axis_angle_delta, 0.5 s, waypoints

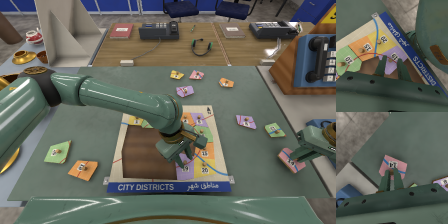R 271 -438 49, -14 9 -99, 49 87 1, 11. L 260 -57 56, -35 -32 -88, -67 75 -1, 29. Base. Head 0 57. Camera 161 -1 499, 54 0 -84, 0 -100 0

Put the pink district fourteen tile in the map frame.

right position: 2.0 13.3 2.4; rotation: 0.00 -0.01 1.00 17.8; gripper: 0.0
left position: -2.3 11.3 1.7; rotation: -0.02 0.05 -1.00 34.3
base: 0.0 0.0 0.0
